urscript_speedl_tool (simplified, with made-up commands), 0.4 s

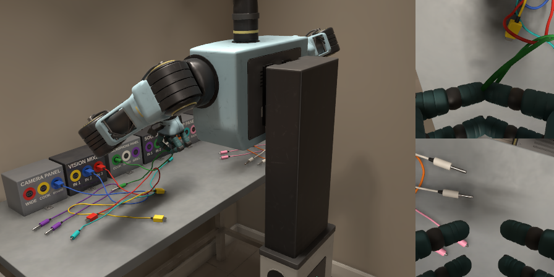R 111 501 1462, 0 100 0, -42 0 -91, 24, tips 19 -20 109, 19 20 109, -19 20 109, -19 -20 109. L -127 491 1257, 9 99 10, -75 0 66, 0, tips 19 6 108, 19 -6 108, -19 -4 110, -19 5 110. Base. Camera 641, -1 33 94, 100 4 0

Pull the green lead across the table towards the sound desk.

right: speedl(in_tool([0.000, 0.000, 0.000, 0.00, 0.00, 0.00]), a=5)
right: rq_move(200)
right: set_thumb([0.000, 0.000, 0.000])
right: set_index([0.000, 0.000, 0.000])
right: set_middle([0.000, 0.000, 0.000])
right: set_ring([0.000, 0.000, 0.000])
left: speedl(in_tool([-0.092, 0.054, 0.060, -0.17, 0.10, -1.42]), a=5)
left: rq_move(255)
left: set_thumb([0.000, 0.000, -0.002])
left: set_index([0.000, 0.004, -0.006])
left: set_middle([0.000, 0.004, -0.005])
left: set_ring([0.000, -0.002, -0.004])
set_base([0.000, 0.000, 0.000])
